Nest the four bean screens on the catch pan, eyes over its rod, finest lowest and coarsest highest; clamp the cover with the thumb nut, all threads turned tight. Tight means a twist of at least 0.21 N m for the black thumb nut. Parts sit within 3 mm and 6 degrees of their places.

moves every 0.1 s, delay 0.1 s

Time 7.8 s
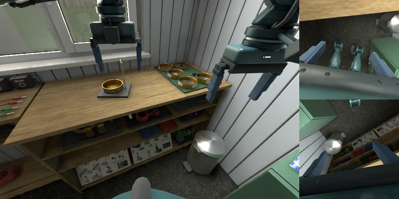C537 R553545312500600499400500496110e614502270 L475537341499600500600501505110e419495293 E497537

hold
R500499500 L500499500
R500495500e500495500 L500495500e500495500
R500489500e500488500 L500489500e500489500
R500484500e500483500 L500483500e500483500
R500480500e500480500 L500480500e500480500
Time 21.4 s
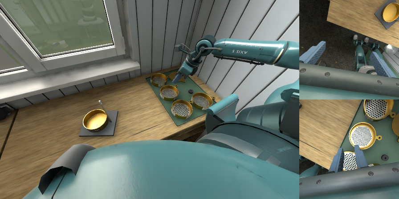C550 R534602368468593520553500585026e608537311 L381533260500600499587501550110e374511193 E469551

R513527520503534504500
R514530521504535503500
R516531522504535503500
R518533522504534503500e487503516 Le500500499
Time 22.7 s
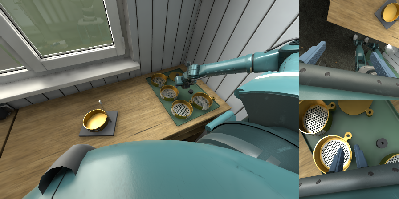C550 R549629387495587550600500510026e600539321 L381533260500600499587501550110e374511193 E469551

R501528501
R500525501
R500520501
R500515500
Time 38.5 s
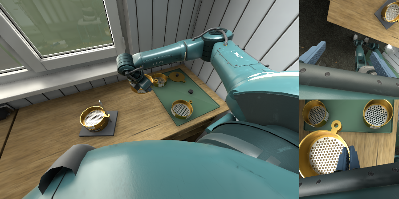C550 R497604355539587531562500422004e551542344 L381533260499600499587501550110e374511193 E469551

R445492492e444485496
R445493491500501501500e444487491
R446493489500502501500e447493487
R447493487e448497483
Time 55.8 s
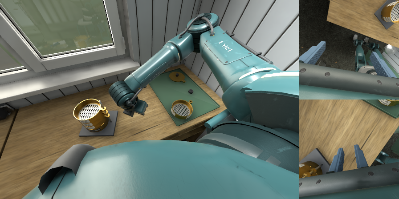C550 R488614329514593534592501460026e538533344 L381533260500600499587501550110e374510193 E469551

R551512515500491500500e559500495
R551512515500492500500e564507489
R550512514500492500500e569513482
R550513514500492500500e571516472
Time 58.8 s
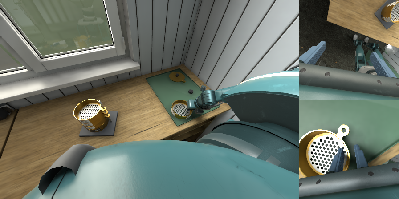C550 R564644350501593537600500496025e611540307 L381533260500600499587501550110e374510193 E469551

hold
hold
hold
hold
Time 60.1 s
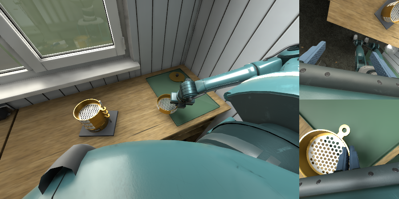C550 R538630351506593537599499486004e601542319 L381533260499600499587501550110e374510193 E469551

R450480500500507501500
R451480500500508500500
R450480500500507500500
R450480500500507501500e452496523
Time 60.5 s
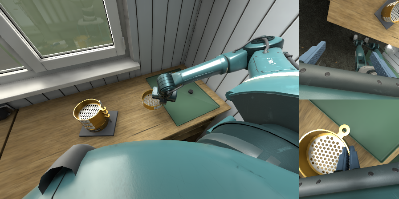C550 R516622351510593536597499475004e583544333 L381533260499600499587501550110e374510193 E469551

R451479500501508501500
R451479500501508501500
R451480499500507501500
R450480499500507501500
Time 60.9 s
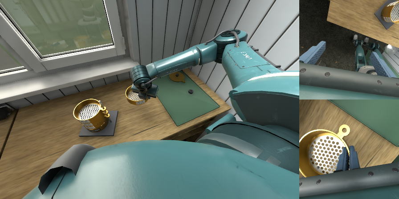C550 R495613351513593535593500464004e562543342 L381533260499600499587501550110e374510193 E469551

R450480499500508501500
R450481498500508501500
R450482496501507501500e447493496
R449483495501506501500e446493492
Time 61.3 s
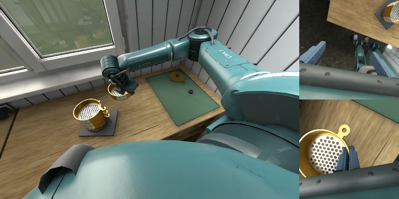C550 R474605351518593533588500453004e540542344 L381533260499600499587501550110e374510193 E469551

R449484493500506501500e447496488
R450486489500506501500e448497484
R452489482501506501500e449498480
R456492475501506501500e453498477 Le499503501
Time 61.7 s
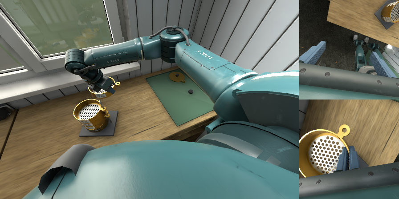C550 R452599347521593531583500445004e517540339 L381533260499600499587501550110e374510193 E469551

R464496467500505501500
R473499462500504501500
R484501466
R492503475
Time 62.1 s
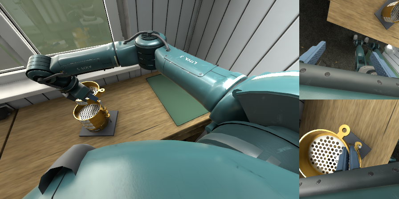C550 R437598333523593530579500439004e499539330 L381533260500600499587501550110e374511193 E469551

R497502487
R499500496500500500500
hold
hold
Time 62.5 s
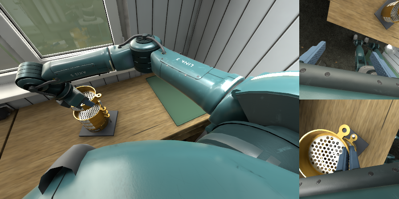C550 R436599328523593530579500439004e496540328 L381533260500600499587501550110e374511193 E469551

R501500495
R502500490
R502500489
R502500491
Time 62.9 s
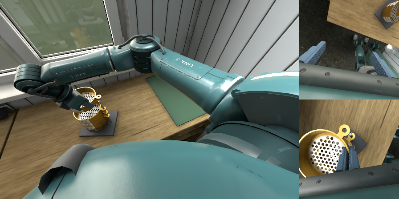C550 R436599326522593530579500439004e496540327 L381533260500600499587501550110e374511193 E469551

R501501493
R500501496
R500502498
R500503500
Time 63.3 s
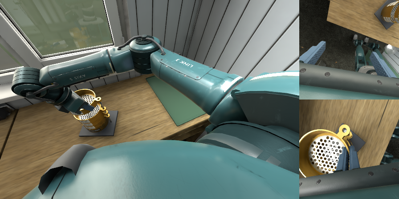C550 R437599323523593530579500439004e496541327 L381533260500600499587501550110e374511193 E469551

R500503500
R500504500
R500505500
R500506500
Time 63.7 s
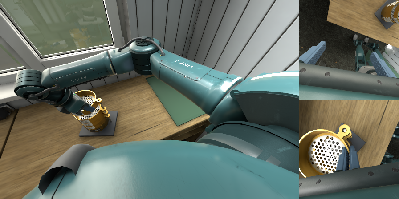C550 R437601323523593530579500439004e496542327 L381533260500600499587501550110e374511193 E469551

R500509500
R500512500
R499511500
R499509500
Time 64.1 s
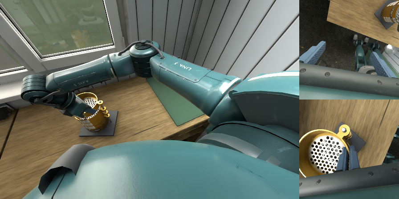C550 R437606323523593530579500439004e496544327 L381533260500600499587501550110e374511193 E469551

R500508500
R500508500
R500505500
hold
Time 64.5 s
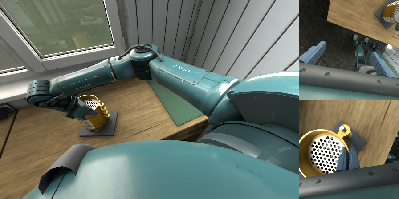C550 R437609323523593530579500439004e495546326 L381533260500600499587501550110e374511193 E469551

hold
R500500500500500500522
hold
hold
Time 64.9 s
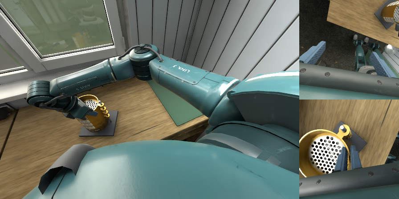C550 R437609323523593530579500439014e495546326 L381533260500600499587501550110e374511193 E469551

hold
hold
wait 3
R500486500500500500518
R502471501
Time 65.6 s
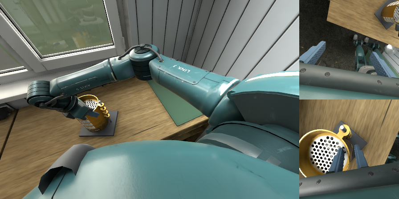C550 R437609323523593530579500439026e495546326 L381533260500600499587501550110e374511193 E469551

R510463509e511474511
R520465518e519469516 Le500500501
R530476528501501499500
R536490534
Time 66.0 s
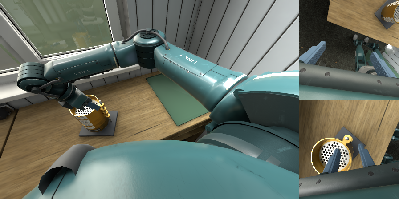C550 R441595327522593530579501439044e500536331 L381533260500600499587501550110e374511193 E469551

R539498537
R539501538501501499500
R539502537501501498500
R538503537501500498500
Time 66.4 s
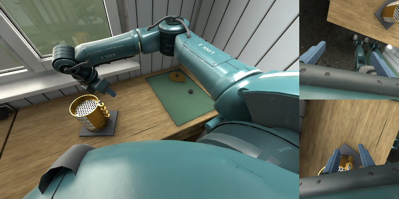C550 R457593342524592531579501438044e517533339 L381533260500600499587501550110e374511193 E469551

R539504538502500499500
R539504537502501499500
R539504537
R539504537501501499500
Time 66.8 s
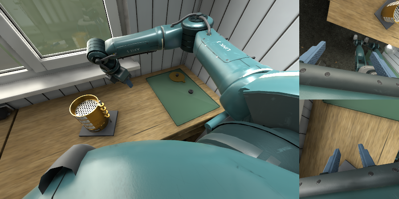C550 R474595358525591533578501438044e534533344 L381533260500600499587501550110e374511193 E469551

R539504537501501499500
R539504537502501498500e532497499
R538504537
R538504537502500499500
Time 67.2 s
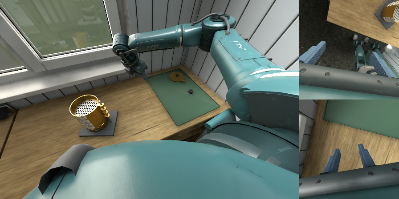C550 R491596374527590534577500437044e549533344 L381532260500600499587501550110e374510193 E469551

R539503537
R539504537501501499500
R539504537502501499500
R539505537502501499500
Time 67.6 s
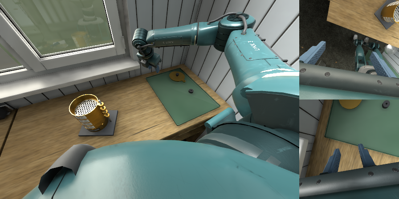C550 R506597387528589535577500437044e560533343 L381532260500600499587501550110e374510194 E469551

R539504537
R538504537501500499500
R539504537502500498500
R539504537
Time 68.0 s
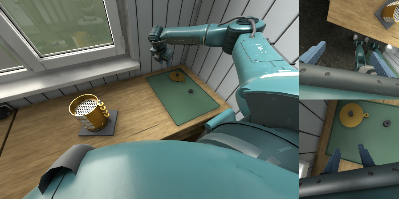C550 R526599405530588536577500436044e567535341 L381532260500600499587501550110e374510193 E469551

R539504537502501499500
R538504537
R536504536
R534503533501500500500
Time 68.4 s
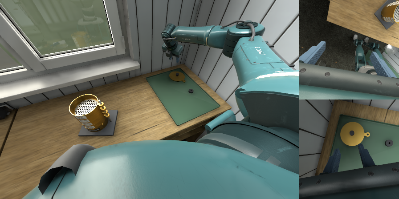C550 R543601421532587537576500435044e568537341 L381532260500600499587501550110e374510193 E469551

R526503526
R518502518
R508501510
R502500503
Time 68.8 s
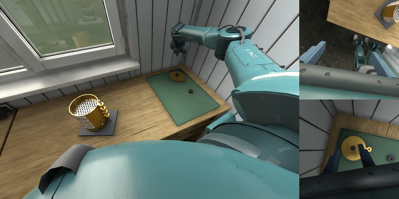C550 R555602432532587537576500435044e562540342 L381532260500600499587501550110e374510193 E469551

hold
hold
hold
R500504500e501504500 L500504500e500504500
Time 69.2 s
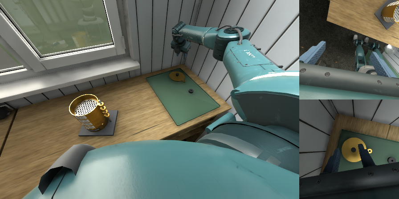C550 R556602433532587538576500435044e562541342 L381532260500600499587501550110e374510193 E469551

R500511500e501510500 L500510500e500511500
R500518500e500518500 L500518500e500518500
R499523500e500522500 L500523500e500522499
R500528500e499525500 L500528500e499525498
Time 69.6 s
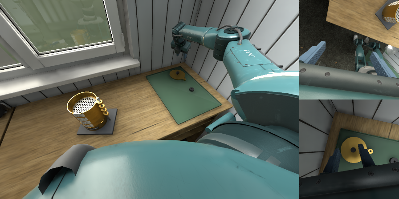C550 R556603433532587538576500435044e562539342 L381532260500600499587501550110e374509193 E469551

R500525500e499523500 L500525500e499523499
R500521500e500520500 L500521500e500521500
R499520500e500521500 L500521500e500521500
R500520500e500521500 L500520500e500521500
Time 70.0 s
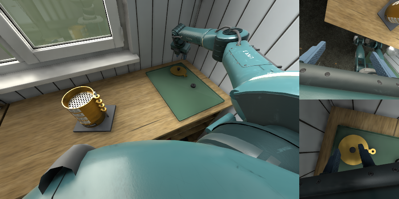C550 R556604433532587538576500435044e562540342 L381534260500600499587501550110e374510193 E469551

R500520500e500520500 L500520500e500520500
R500519500e500519500 L500519500e500520500
R500519500e500520500 L500519500e500520500
R500518500e501519500 L500518500e500519500
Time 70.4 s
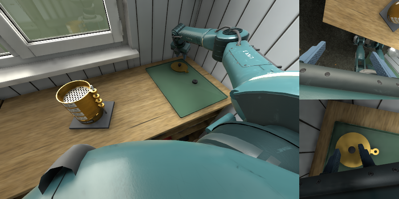C550 R556604433532587538576500435044e562542342 L381534260500600499587501550110e374511193 E469551

R500515500e502517500 L500514500e501516501
R500508500e501511500 L500507500e501510501
L500502500
hold
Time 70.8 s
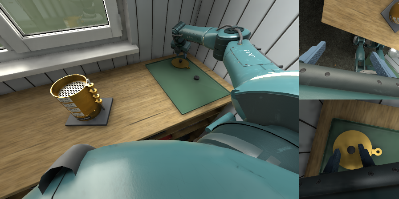C550 R556602433532587538576500435044e562541342 L381531260500600499587501550110e374510193 E469551

hold
R500501500
hold
R500507499
R501517497501501499500
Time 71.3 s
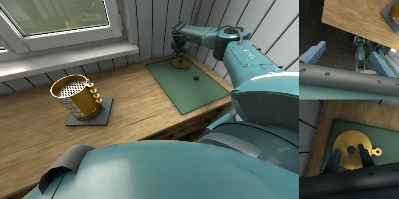C550 R556602433532587538576500435044e562541342 L381532260500600499587501550110e374510193 E469551

R501522497
R501521498500501500500
R499517500
R499513500
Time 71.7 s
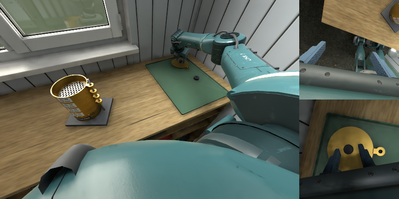C550 R556611432533586538575500434044e561544342 L381532260500600499587501550110e374510193 E469551

R500508500
hold
hold
R501503500500500500460
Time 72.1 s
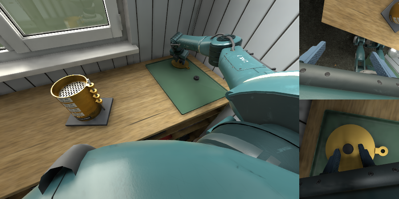C550 R556613432533586538575500434044e560546342 L381532260500600499587501550110e374510194 E469551

R501503500500500500460
R500503500500500500460
hold
hold
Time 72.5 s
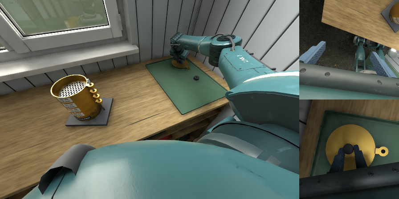C550 R556613432534586538575500434023e560546342 L381532260500600499587501550110e374510194 E469551

hold
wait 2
R500488497500499501500
R497474492500498501500
R487466483500496500500
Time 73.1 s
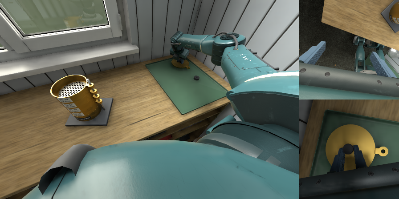C550 R556610430533586538576500435022e562545342 L381532260500600499587501550110e374510193 E469551

R473468474500494500500
R465473470500493500500
R461478469500493500500
R460480468499493500500
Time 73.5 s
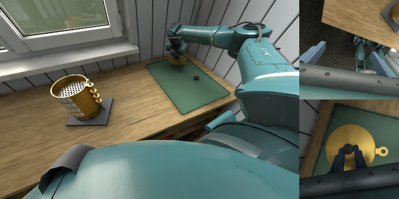C550 R544598420529586541581501442022e572537339 L381532260500600499587501550110e374510193 E469551

R460481468499492500500e500489500
R459481468500491500500e499489500
R459481468500491500500e494490502
R459481468500491500500
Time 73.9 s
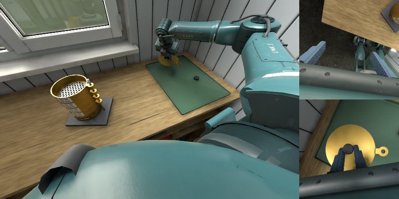C550 R526590406524586545588500452022e573533339 L381532260500600499587501550110e374510193 E469551

R459481467500491500500
R459480468500490500500
R459481468500490500500
R460481468500490500500
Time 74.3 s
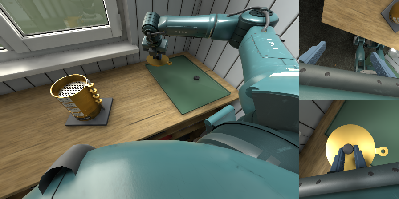C550 R509582393517586548594500465022e569530340 L381532260500600499587501550110e374510194 E469551

R460482468499490499500
R460482468499490499500e476487504
R459481467500490500500e475485503
R460481468500490500500
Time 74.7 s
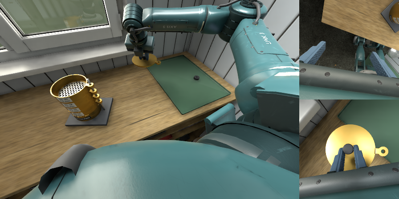C550 R491574379511586549598500479022e560525342 L381532260500600499587501550110e374510193 E469551

R460481468500490500500
R460482468500490500500
R459481467500490500500
R460482467500490500500
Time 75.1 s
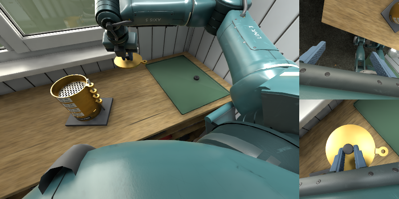C550 R473566366503586550600500494022e548521343 L381532260500600499587501550110e374510193 E469551

R460482468500491501500
R460482468500491500500
R460482467500491500500e463485489
R460484467500492500500
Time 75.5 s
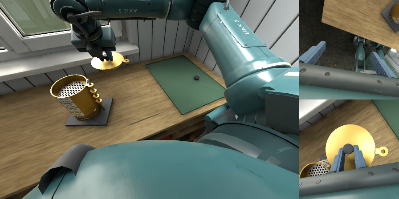C550 R456558352496586550600499508022e532516341 L381532260499600499587501550110e374510193 E469551

R459487467500492501500
R458492466500492501500
R459498466501493500500
R461507468501494500500
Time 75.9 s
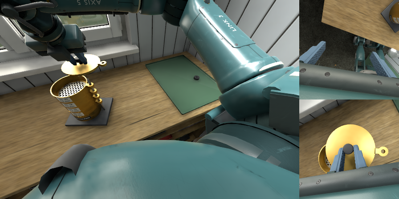C550 R438554338490586549598500519022e516512335 L381532260499600499587501550110e374510194 E469551

R466515472500495500500
R475519480
R485517487500499501500
R493510494
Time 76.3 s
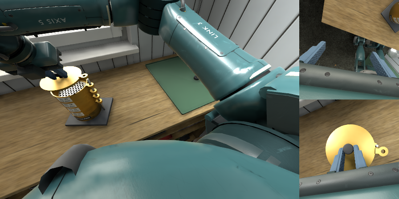C550 R425560327488586549597499525022e502514328 L381532260500600499587501550110e374510194 E469551

R498503498
hold
hold
R501500505
R502500510
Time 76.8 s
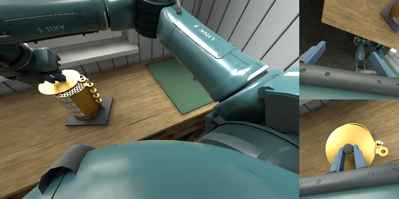C550 R423562326487586549597500525022e500515327 L381532260500600499587501550110e374510194 E469551

R502500511
R501500509
R500501506
R500501504
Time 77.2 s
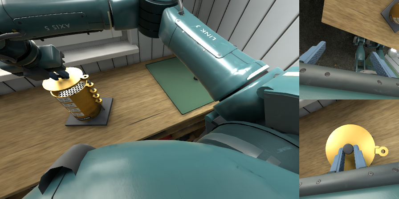C550 R424562331487586549597500525022e501516328 L381532260500600499587501550110e374510194 E469551

R500502502
R500503501
R500504500
R501504500
